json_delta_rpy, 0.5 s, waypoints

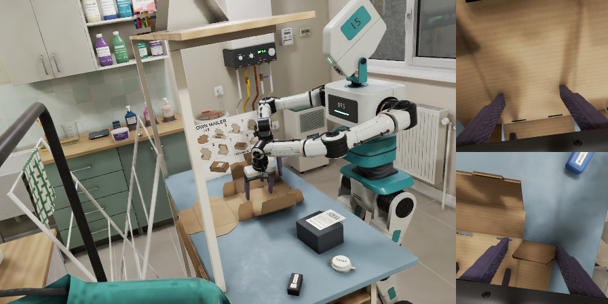R 446 -142 47, -2 0 -100, -100 4 2, 85. L 545 -68 18, -1 -35 -94, 100 -4 0, 100. Base. Camera 1037 1250 773, -26 -90 -36, -93 33 -15

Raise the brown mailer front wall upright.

{"right": {"position": {"x": 47.2, "y": -6.0, "z": 31.6}, "rotation": {"roll": 0.1, "pitch": -1.3, "yaw": -0.3}, "grip": 0.63}, "left": {"position": {"x": 0.2, "y": 0.5, "z": -22.8}, "rotation": {"roll": 0.6, "pitch": 0.1, "yaw": 0.3}}, "base": {"forward": 0.2, "left": 0.0, "turn_left": 0.0}}
